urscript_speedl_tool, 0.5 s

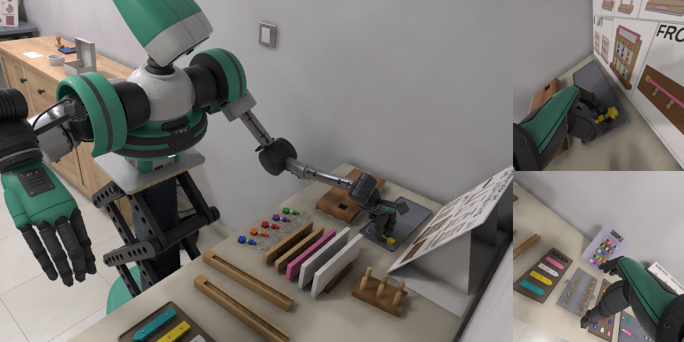R -258 421 439, 0 100 0, 74 0 -68, 96, tips 15 -12 123, 21 106 124, 4 106 125, -13 107 122, -28 104 102. L 412 718 867, 13 99 -6, -70 5 -71, 18, tips 14 -30 125, 24 -64 125, 7 -64 125, -10 -40 66, -21 -39 59. Base. Camera 738, 3 52 85, 100 -6 0

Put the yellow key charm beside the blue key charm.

speedl(in_tool([0.000, 0.000, 0.000, 0.00, 0.00, 0.00]), a=5) # right
rq_move(0) # right
set_thumb([0.000, 0.000, 0.000]) # right
set_index([0.000, 0.000, 0.000]) # right
set_middle([0.000, 0.000, 0.000]) # right
set_ring([0.000, 0.000, 0.000]) # right
set_little([0.000, 0.000, 0.000]) # right
speedl(in_tool([0.000, 0.000, 0.000, 0.00, 0.00, 0.00]), a=5) # left
rq_move(255) # left
set_thumb([0.001, -0.011, -0.001]) # left
set_index([0.000, 0.008, 0.000]) # left
set_middle([0.000, 0.008, 0.000]) # left
set_ring([0.000, 0.000, 0.000]) # left
set_little([0.000, 0.000, 0.000]) # left
set_base([0.000, 0.000, 0.000])
